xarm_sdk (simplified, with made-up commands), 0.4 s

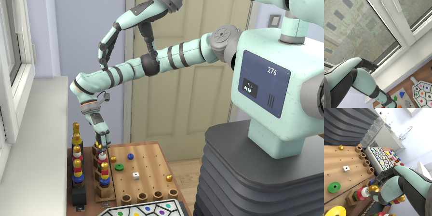R 478 -222 142, -1 0 -100, -21 98 0, 15, tips 13 25 104, 20 51 105, 5 53 105. L 482 82 530, 0 0 -100, -100 0 0, 81, tips 13 10 103, 18 -89 104, 3 -90 105. Base. Camera 637 590 705, -36 -82 -45, -93 37 8
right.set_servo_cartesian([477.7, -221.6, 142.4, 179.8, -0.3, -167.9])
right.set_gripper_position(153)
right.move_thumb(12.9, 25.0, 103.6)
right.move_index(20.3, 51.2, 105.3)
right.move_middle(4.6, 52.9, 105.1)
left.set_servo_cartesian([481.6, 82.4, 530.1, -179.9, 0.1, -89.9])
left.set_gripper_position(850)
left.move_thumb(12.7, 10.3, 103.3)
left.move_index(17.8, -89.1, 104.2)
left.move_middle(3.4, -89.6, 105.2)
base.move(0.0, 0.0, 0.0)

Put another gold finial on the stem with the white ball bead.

right.set_servo_cartesian([478.0, -221.4, 142.1, 179.8, -0.4, -140.1])
right.set_gripper_position(2)
right.move_thumb(13.8, 36.7, 99.9)
right.move_index(19.2, 44.3, 103.3)
right.move_middle(4.6, 45.9, 102.1)
left.set_servo_cartesian([482.2, 83.4, 529.8, -180.0, 0.1, -89.9])
